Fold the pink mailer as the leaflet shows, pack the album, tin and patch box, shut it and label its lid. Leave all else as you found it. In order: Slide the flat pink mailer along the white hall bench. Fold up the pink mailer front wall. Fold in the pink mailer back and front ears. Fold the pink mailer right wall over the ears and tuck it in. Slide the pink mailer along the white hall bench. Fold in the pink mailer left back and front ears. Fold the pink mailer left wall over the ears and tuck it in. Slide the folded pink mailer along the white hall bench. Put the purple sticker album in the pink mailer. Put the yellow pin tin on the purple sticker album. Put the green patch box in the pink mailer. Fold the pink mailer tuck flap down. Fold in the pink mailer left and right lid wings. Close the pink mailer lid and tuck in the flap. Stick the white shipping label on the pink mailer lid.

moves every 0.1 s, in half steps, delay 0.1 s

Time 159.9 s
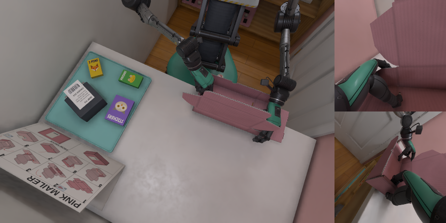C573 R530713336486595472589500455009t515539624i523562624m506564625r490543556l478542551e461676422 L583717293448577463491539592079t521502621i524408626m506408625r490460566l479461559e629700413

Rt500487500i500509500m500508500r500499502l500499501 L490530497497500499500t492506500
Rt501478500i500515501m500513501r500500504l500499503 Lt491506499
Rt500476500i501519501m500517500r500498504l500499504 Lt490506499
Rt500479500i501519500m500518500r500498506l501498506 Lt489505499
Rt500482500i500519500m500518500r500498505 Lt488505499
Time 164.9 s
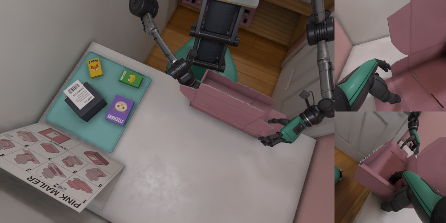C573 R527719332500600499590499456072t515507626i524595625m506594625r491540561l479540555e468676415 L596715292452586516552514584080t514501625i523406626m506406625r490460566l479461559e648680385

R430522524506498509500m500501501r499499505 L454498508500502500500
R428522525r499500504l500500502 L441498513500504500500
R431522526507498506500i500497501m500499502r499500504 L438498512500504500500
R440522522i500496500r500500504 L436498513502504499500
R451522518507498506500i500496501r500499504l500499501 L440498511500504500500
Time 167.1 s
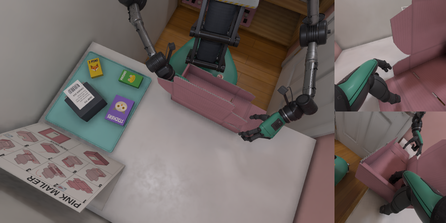C573 R510715338498600501591502458078t515500625i524594625m508591627r490539566l479538560e457672423 L576714296452586518556514582081t514501625i524405626m506406625r490460566l479461559e642684385

R519394505501512502500m499503498r500501500l500501500 L490498502500502500500
R539420501503516501500 L491498504498502501500
R566452493503518501500m499504499 L490498502498504501500
R568502488502514499500 L492500501
R550540486500510500500 L491500499502502499500
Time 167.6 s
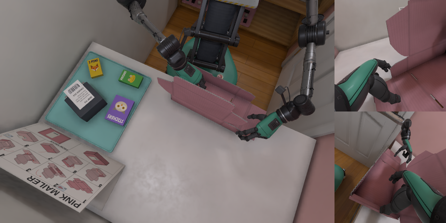C573 R520698338497600502585504447079t515500625i524594625m507594625r490540566l479539560e458669418 L573713297453586519558514580081t514501625i524405626m506406625r490460566l479461559e641684384

R525568492 L490500502
R507578495 L490498502500502500500
R497574499 L490500502
R496560501 L490500502500502500500
R494548502 L490500502500504500500
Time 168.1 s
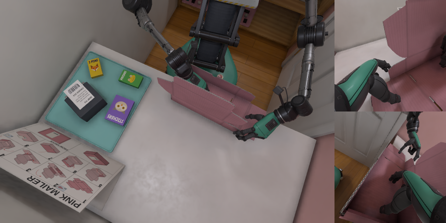C573 R524715336497600502583504445080t515500625i524594625m507594625r490540566l479539560e463675418 L571713297453586520559514579081t514501625i524405626m506406625r490460566l479461559e640684383

R495542504 L492498501
R493532505 L494498500
R493530505
Rm499501502
Ri500499501
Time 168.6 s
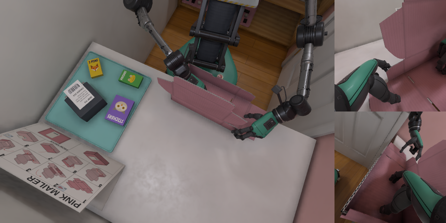C573 R524719336500600499583500445080t515499625i524595625m507594624r490540566l479539560e463677421 L569713298454586520560514578081t514501625i524405626m506406625r490460566l479461559e639683382

hold
Rt499500499m499502502
Rm499502502
L502502495
hold
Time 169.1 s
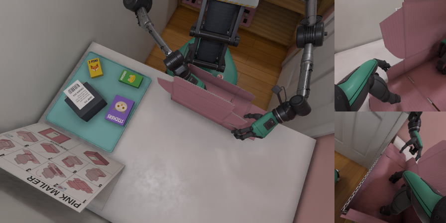C573 R524719336500600499583499445080t515499624i524595626m507594624r490540566l479539560e463677421 L569713298453586520560514578081t514501625i524405626m506406625r490460566l479461559e639683382

Rm499503502
Rt500500501
hold
Ri500499500m498503503 L507504506497504497500
L521506526490514491500
Rt501500500m498504503 L529508546483524485500
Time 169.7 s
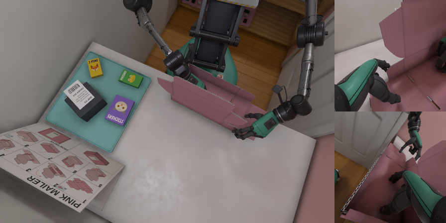C573 R524719336500600499584499445080t515499625i524594626m507593625r490540566l479539560e463677421 L571713299455587520562515577081t514501625i524405626m506406625r490460566l479461559e639683383

L522510560477528479500
L502510564471528477500i499502500
Rm498505503 L478508563468524478500i499503500
Rm499506503 L458504556472518483500i500503500
Ri500501500 L440502544478508494500
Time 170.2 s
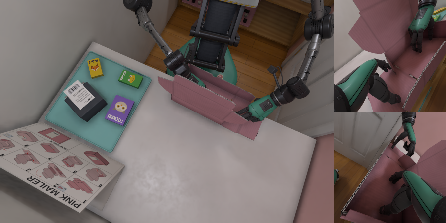C573 R524719336500600498584499445079t515499625i524594626m506593625r490540566l479539560e463677421 L573715314475597504580518557081t514501625i523405625m506406625r490460566l479461559e650684392

L429500528486498502500
Rm499507502 L427498512490488506500
L430500498491480510500
L435502489494476511500
Rm498507502 L449500486495478509500i500499500
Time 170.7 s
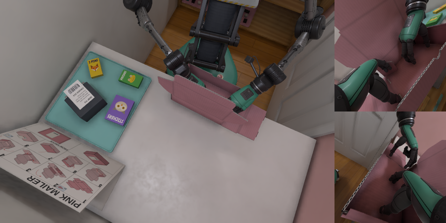C573 R524719336500600498584499445080t515499625i524595626m506594625r490540566l479539560e463677421 L555714319473596490574527561079t514501625i524407625m506407625r490460566l479461559e645689397

L474500489495486504500m501498500
Rm498507502 L509500496499500498500
L555496504507520491500m501495500
L586484511512536487500m501496500
L585466520511544485500e569444472
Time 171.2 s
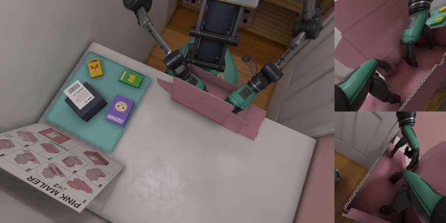C573 R524719336500600498584499445080t515499625i524595626m506594625r490540566l479539560e463677421 L558713319474596490575526560081t514501625i524406625m507405625r490460566l479461559e643691397

L569448528511548485500m499500500
Rm499508502 L554436537510552487500m499502500
L544450534507546491500t501500500
L542500524504528494500
Rm498508502 L530544505
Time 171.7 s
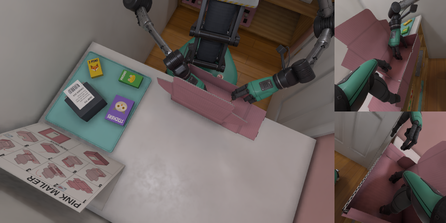C573 R524719336500600498584499445080t515499625i524595626m507594625r490540566l479539560e463677421 L573701328484599504595515527080t515501625i524406625m506405625r490460566l479461559e657678391

L504558477504502499500
L472546453
L449528438
L434514443
L422508460500496500500t499499500
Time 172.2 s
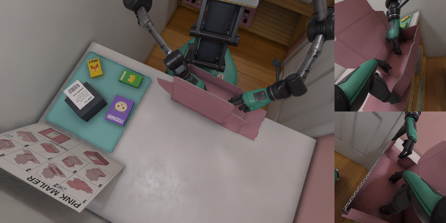C573 R524719336500600498584499445080t515499625i524595626m506594625r490540566l479539560e463677421 L567712319485599507596513525081t516502624i523406625m506406625r490460566l479461559e647681385

L420506483498484501500t499498500
L429506500498468501500
Rm499509502 L445504513498454501500t500497500
L461506526498448501500
L476506536499444503500r499500500
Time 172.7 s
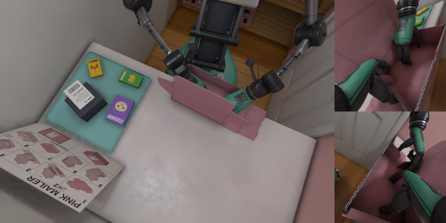C573 R524719336500600498584499445080t515499625i524595626m506594625r490540566l479539560e463677421 L552712319484599502587513548080t514501624i524406625m506406625r490460566l479461559e640684384

L492506544501444502500
L501506540501452502500
Rm498509502 L504504522500472500500t502500501
L504500499500496500500
L502494478501520497500
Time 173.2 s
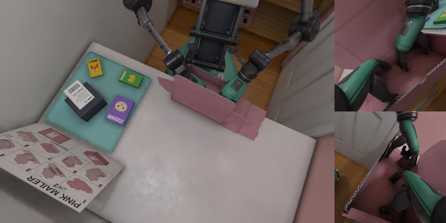C573 R524719336500600498583499445080t515499625i524595626m506595625r490540566l479539560e463677421 L550713328484599496563514576077t514498625i523406625m506406625r490460566l479461559e640691396

L504486462501536497500t502502500
L504482455502544499500t501502499
L506478457501542502500
L511468463501534502500t499501499
L521456472500522500500
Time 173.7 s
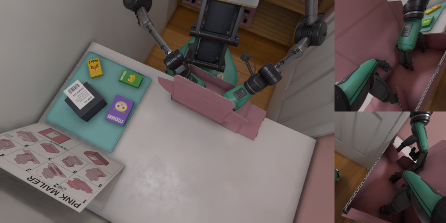C573 R524719336500600498584499445080t515499625i524595626m506594625r490540566l479539560e463677421 L551708319483599501585514552080t516501624i523406625m506406625r490460566l479461559e640685385

L531442481500510500500t499500500
L532442487
L520466492
L506492493502500499500
hold
